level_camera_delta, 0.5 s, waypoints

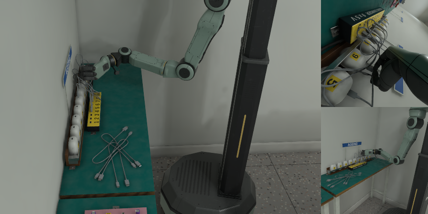R -384 972 1727, -99 13 1, -1 2 -100, 0, tips 21 47 129, 25 63 131, 8 54 76, -13 52 68. Base. Camera 1114, 2 56 83, 100 -4 0

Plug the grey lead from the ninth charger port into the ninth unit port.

R495504498t501504498i501495497m500499500r500500500 B500500500
